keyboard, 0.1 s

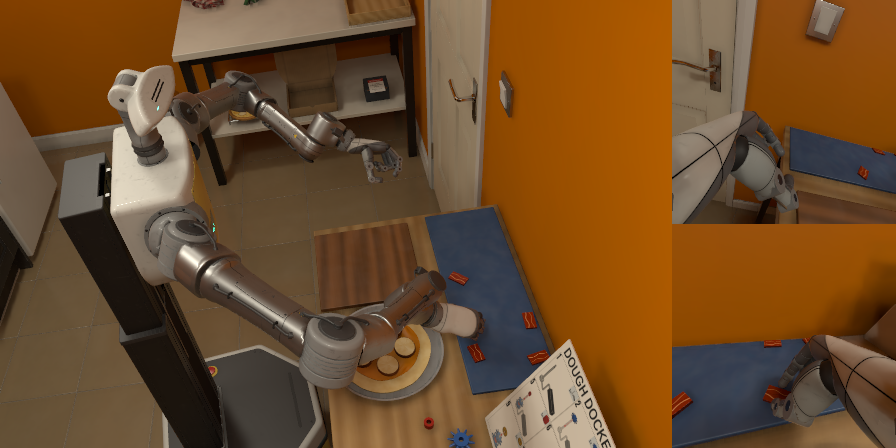R 168 1294 941, 22 87 45, 92 -3 -40, 9, tips 15 31 133, 17 65 135, 7 47 79, -11 44 71. L 6 1196 1380, 32 64 -69, -91 0 -42, 17, tips 16 -27 123, 18 -74 124, 7 -47 80, -11 -43 71. Base. Camera 1330, -8 70 71, 99 12 0

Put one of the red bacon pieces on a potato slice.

R> x2 L> x1
